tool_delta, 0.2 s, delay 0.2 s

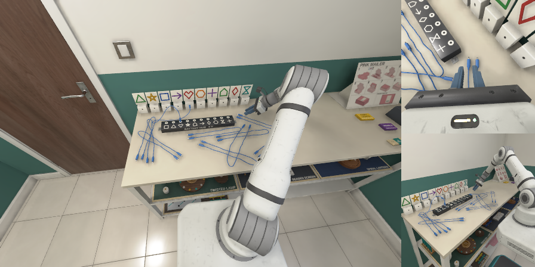R 292 613 700, -57 78 27, 38 -4 92, 19. Base. Camera 687, 0 76 65, 100 0 0

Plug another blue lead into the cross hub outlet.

R485499520498502510500 B500500500
